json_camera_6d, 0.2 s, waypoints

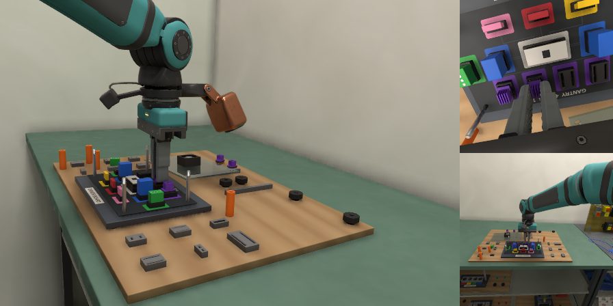R -125 36 680, -5 97 24, -53 -23 82, 11. Camera 256, 5 -97 -23
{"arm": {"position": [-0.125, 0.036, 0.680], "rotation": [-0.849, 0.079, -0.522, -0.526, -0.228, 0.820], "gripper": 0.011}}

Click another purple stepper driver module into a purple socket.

{"arm": {"position": [-0.126, 0.054, 0.683], "rotation": [-0.849, 0.076, -0.523, -0.526, -0.226, 0.820], "gripper": 0.000}}
